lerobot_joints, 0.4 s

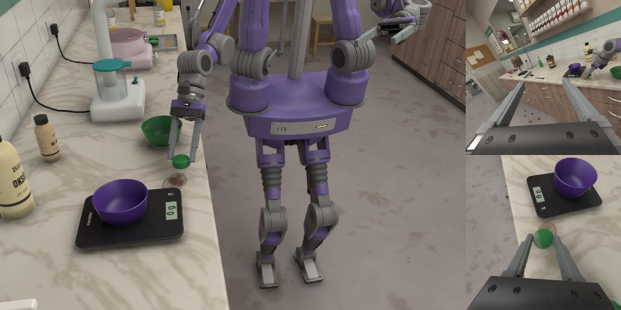R joints 37 -2 128 19 46 157, 378 -432 59, 60 -22 -77, -35 -94 0, 44. L joints 15 -36 100 91 64 68, 332 50 309, 65 -76 -7, -74 -61 -27, 80. Torso joints 281. Camera 1240 -430 619, -83 12 -55, 15 99 0
{"right_j1.pos": 36.7, "right_j2.pos": -1.8, "right_j3.pos": 127.9, "right_j4.pos": 19.5, "right_j5.pos": 46.0, "right_j6.pos": 156.9, "right_grip.pos": 55, "left_j1.pos": 14.9, "left_j2.pos": -36.3, "left_j3.pos": 99.7, "left_j4.pos": 91.5, "left_j5.pos": 64.2, "left_j6.pos": 67.7, "left_grip.pos": 100, "t1.pos": 280.7}

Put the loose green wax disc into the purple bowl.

{"right_j1.pos": 36.8, "right_j2.pos": -2.3, "right_j3.pos": 127.2, "right_j4.pos": 19.6, "right_j5.pos": 45.8, "right_j6.pos": 156.7, "right_grip.pos": 44, "left_j1.pos": 14.9, "left_j2.pos": -36.3, "left_j3.pos": 99.7, "left_j4.pos": 91.4, "left_j5.pos": 64.2, "left_j6.pos": 67.7, "left_grip.pos": 100, "t1.pos": 280.7}
